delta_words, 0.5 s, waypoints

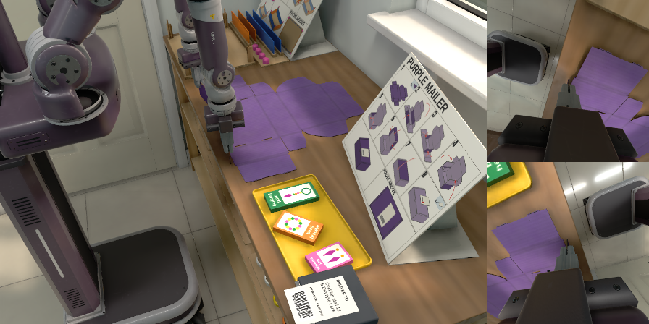R -89 728 919, 1 100 1, -99 1 -14, 2. L -193 731 1261, 0 100 0, 89 0 45, 2. Base. Camera 793, -4 65 76, 100 7 0

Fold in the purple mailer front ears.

R right 32 down 2 away 14 ccw 30 close 2 L right 35 up 1 away 7 cw 29 tipleft 1 close 2 B500500500
